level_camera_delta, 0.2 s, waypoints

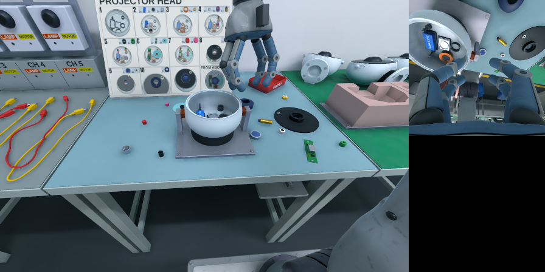R 105 170 367, 12 94 -32, 92 1 38, 46, tips 19 -31 147, 18 31 147, -18 31 147, -18 -31 147. Base. Head -4 43. Camera 1071, 0 68 73, 100 0 0

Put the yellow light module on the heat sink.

R537516527507487503500t500500500i500500500m500500500r500500500 B500500500 E499500
